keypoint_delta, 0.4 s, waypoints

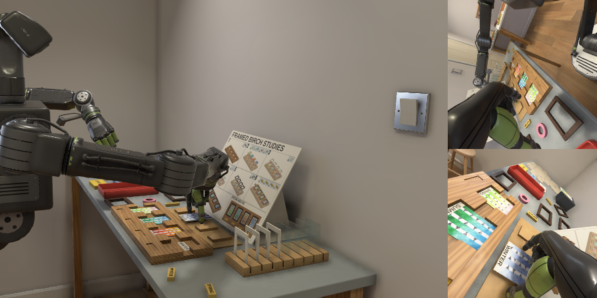R -78 439 1375, 0 100 1, -44 -1 90, 52, tips 15 1 124, 15 92 126, 6 43 74, -10 41 66, -21 39 59. L -388 290 1537, 41 90 16, -35 -1 94, 64, tips 15 7 124, 15 -100 125, 6 -44 75, -10 -40 66, -22 -39 59. Base. Camera 461, 0 16 99, 100 -3 0

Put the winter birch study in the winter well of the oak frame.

R500500500495500509505500490t500507500i500493500m500500501r500499500l500500501 L500500500502500496498500504t500500500m500500500r500500500l500500500 B500500500
